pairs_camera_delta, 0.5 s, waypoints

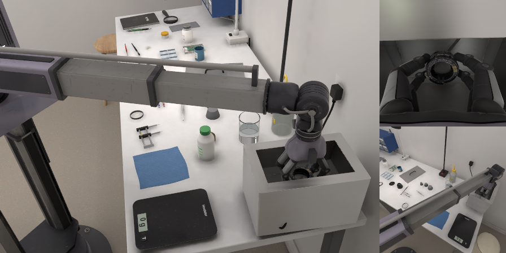R 292 136 985, 7 78 62, 99 -12 4, 45, tips 19 -31 146, 18 30 147, -18 31 147, -18 -33 147. Camera 854, -7 -78 -62

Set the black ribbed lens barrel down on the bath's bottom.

position x=+3 y=+30 z=+23 grip=-34 thumb thumb_x=-1 thumb_y=+13 thumb_z=-4 index index_x=+0 index_y=-22 index_z=-6 middle middle_x=+2 middle_y=-22 middle_z=-6 ring ring_x=+0 ring_y=+24 ring_z=-7
